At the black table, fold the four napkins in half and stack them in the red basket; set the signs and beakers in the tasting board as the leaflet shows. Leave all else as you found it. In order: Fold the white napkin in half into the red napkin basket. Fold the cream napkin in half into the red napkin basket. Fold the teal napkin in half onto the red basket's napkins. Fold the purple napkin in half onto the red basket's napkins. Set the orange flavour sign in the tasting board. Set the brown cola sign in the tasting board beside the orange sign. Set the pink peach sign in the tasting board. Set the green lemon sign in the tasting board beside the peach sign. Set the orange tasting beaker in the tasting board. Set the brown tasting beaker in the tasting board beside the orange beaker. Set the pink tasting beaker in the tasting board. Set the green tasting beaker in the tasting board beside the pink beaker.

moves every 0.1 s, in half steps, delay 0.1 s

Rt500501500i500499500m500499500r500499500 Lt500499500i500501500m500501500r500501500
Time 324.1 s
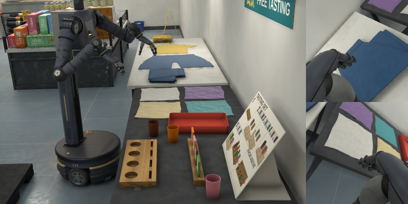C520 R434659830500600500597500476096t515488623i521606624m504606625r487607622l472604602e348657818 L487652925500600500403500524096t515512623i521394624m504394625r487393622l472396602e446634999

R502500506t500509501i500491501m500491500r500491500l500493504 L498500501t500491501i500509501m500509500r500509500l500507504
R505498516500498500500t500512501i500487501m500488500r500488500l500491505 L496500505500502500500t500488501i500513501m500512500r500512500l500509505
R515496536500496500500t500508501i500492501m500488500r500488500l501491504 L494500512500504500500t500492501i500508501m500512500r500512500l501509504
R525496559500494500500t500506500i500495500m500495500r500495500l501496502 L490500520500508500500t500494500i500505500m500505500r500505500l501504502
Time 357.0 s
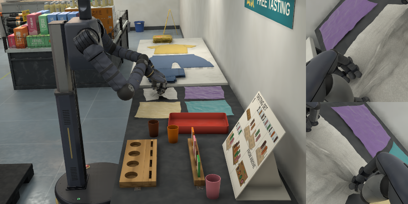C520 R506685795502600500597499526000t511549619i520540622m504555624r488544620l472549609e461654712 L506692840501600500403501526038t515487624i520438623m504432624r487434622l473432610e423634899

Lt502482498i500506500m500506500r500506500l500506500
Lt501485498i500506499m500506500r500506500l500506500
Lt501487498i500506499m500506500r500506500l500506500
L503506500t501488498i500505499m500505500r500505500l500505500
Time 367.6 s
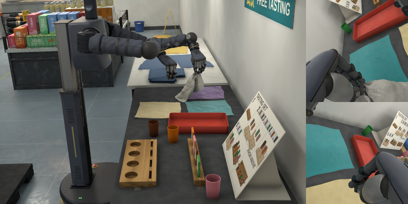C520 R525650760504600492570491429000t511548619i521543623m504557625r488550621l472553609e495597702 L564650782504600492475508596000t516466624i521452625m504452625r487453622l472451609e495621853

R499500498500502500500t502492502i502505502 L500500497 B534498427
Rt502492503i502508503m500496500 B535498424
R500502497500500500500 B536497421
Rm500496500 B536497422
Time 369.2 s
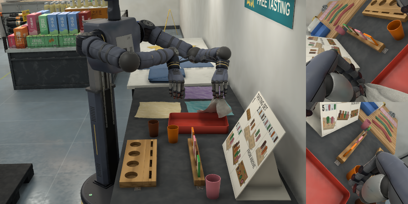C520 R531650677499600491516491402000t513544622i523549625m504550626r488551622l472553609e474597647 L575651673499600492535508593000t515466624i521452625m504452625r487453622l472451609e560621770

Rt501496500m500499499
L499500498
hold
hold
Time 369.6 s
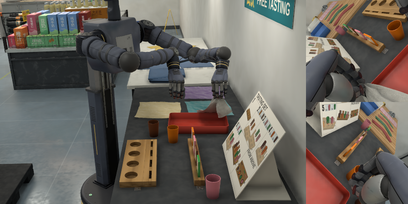C520 R531650677499600491516491402000t513542621i522549625m504550625r488551622l472553609e474597647 L575651672499600492535508593000t515466624i521452625m504452625r487453622l472451609e560621770

Rt500498501
hold
Rt500499501
Rt500497502i500501501m500501501
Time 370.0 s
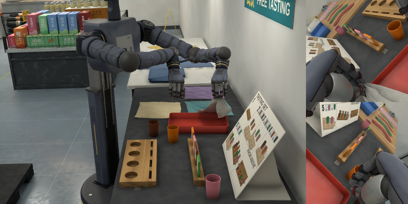C520 R531650677499600491516491402000t513541622i522550625m504550625r488551622l472553609e474597647 L575651672499600492535508593000t515466624i521452625m504452625r487453622l472451609e560621770

Rt500498502
Rt500499501
Rt501502501
Rt501503500
Rt501503500i499500500
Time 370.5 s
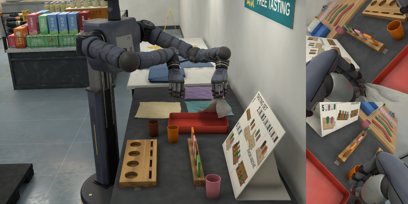C520 R531650677499600491516491402000t513539624i522551626m504551626r488551622l472553609e474597647 L575651672499600492535508593000t515466624i521452625m504452625r487453622l472451609e560621770

Rt501506498i499496499m500498499
Rt502509497i499494498m500498498r500501500l500501500
R498500501500500497500t501496500i500507501m500507500r499510502l498510503 L498498501
R497500500502500496500t500475502i502528503m499527503r499528502l498521503e495488494 L498494504502500496500
R494500499502500493500t501462501i501537500m500536501r500531500l501530500e493482491 L498490507502498493500
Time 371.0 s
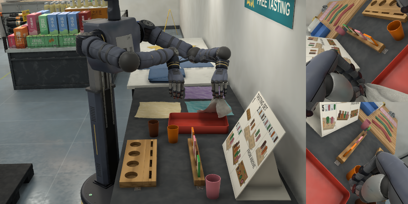C520 R531650677500600491516491402000t514542623i522551626m504552625r487554622l472556610e473597647 L575651672499600492535508593000t515466624i521452625m504452625r487453622l472451609e560621770

R490498500503502488500t501468500i499532498m501526499r501528498l501524498e491480489 L497486510503496490500
R488500501503502485500i498518497m501512498e485486484 L496484511505496486500
R488500501505502481500i499508498m500507499l501509497e482494483 L495478514505496484500
R488502501505504481500e481500482 L494476515504496482500
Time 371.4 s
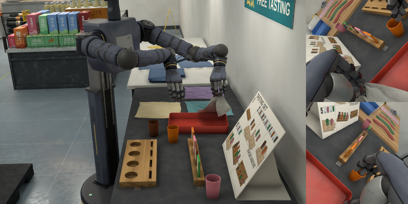C520 R530650677508599493515492401067t515505625i521588626m504586626r487589622l471586610e471594644 L575648674507600494533503594000t515466624i521452625m504452625r487453622l472451609e561620772

R488502501505504481500r500501500 L492478516504498482500
R491500502504502479500 L495474516504498482500
R492502503504502479500 L495474516504496482500
R492504503505502481500 L494476515504496482500
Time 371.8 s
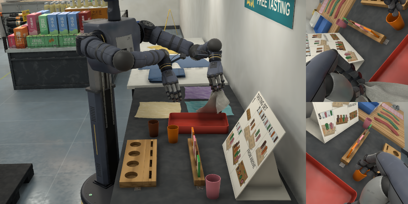C520 R528651677523597496512493401073t515503624i521591625m504590626r488591622l473591609e467595641 L574643678520598497531497595000t515466624i521452625m504452625r487453622l472451609e563618776

R492504503505504481500 L494476515502496483500
R494504502504504479500 L494474515501496484500
R496504505504502479500 L492474516499496483500
R496506505504502479500 L493476518501496482500
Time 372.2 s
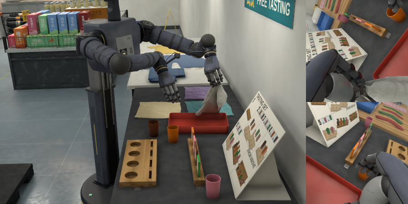C520 R527651678537593499508495400073t515503624i521591625m504590626r488591622l473591609e464598639 L574637681533595499527492596000t515466624i521452625m504452625r487453622l472451609e565616778

R498506507503504480500 L493476518501498482500
R498506507503504480500 L492474516499498483500
R501506507504504479500 L492474516498496481500
R502506509504504479500 L492472516498496481500
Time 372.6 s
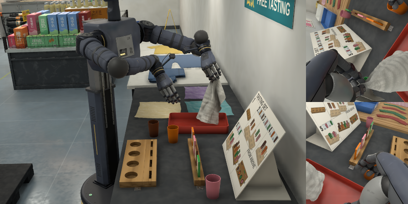C520 R527652679551586500506496400073t515503624i521591625m504590626r488591622l473591609e461602638 L573632685545589499524489596000t515466624i521452625m504452625r487453622l472451609e566614781

R502508509503504480500 L491472515498496481500
R503508510503504480500 L491474517498496481500
R504508512501504479500e492544509 L491474517498496481500
R505510514501504479500e486558511 L491472517498498481500
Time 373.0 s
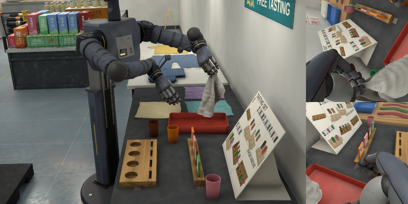C520 R528653681563578500502498400073t515503624i521591625m504590626r488591622l473591609e461606638 L571626688557582499519488597000t515465624i521452625m504452625r487453622l472451609e567612783

R505510514503504480500e485558514 L491472515498498481500
R506508511502504483500e489544511 L491478512498498484500
R506506508502504486500e490536510 L493484511499498488500
R504504505503502490500e492526509 L496488508499498493500
